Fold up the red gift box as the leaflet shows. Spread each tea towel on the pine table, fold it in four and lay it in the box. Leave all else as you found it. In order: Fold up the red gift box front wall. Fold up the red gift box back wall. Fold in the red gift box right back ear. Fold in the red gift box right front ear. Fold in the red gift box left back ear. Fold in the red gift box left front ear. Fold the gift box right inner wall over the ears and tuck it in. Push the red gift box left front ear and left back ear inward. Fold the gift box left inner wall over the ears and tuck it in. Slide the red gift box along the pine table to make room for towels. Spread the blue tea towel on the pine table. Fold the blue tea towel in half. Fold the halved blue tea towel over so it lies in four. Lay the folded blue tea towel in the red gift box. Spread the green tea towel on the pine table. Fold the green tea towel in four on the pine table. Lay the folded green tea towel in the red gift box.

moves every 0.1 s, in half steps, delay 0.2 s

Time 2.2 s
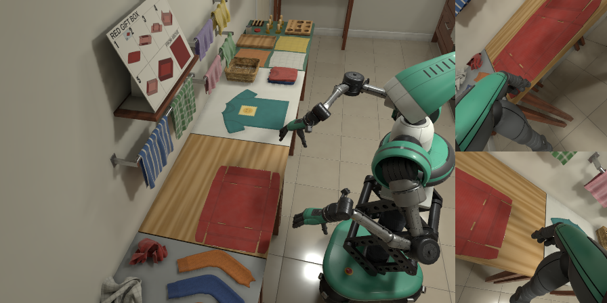C543 R562768549500600500412500548096t515488623i521606624m504606625r487607622l472604602e637729605 L568794452500600501587500451096t515512623i521394624m504394625r487393622l472396602e659785417

hold
B502502502
B508508507
B516516514
B523524520
B529531526
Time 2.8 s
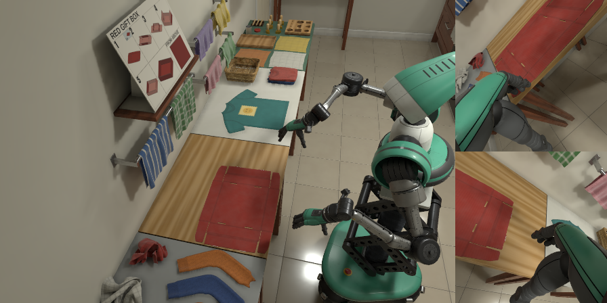C543 R558767546499600500411500546096t515488623i521606624m504606625r487607622l472604602e631729603 L566793449499600500588501453096t515512623i521394624m504394625r487393622l472396602e656785415

B534537531
B538540535
B540542536
B540543537
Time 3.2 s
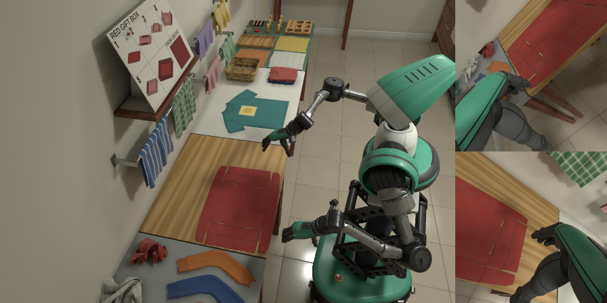C543 R535768528500600500408500538096t515488623i521606624m504606625r487607622l472604602e604729592 L551794432500600501592500461096t515512623i521394624m504394625r487393622l472396602e645785407

B539542536
B536539533
L503498500 B532534529
B526528523
